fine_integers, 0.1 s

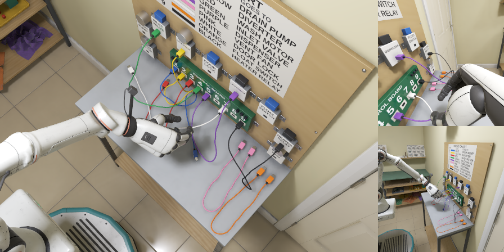R 700 -86 168, 71 2 -70, 0 -100 -3, 15, tips 21 40 177, 22 92 178, 9 62 105, -14 57 94, -30 56 85. Base. Camera 362 -460 1368, 27 27 -92, 69 -72 -1
69973,-8613,16799,-28731,112,-12032,1549,2107,4030,17656,2176,9224,17821,908,6193,10520,-1403,5679,9382,-2996,5558,8463,0,0,0

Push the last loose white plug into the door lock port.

65614,-5519,17867,-28737,1,-11890,1543,2119,4021,17648,2143,9244,17815,898,6225,10465,-1413,5683,9399,-2960,5560,8464,9,3,0
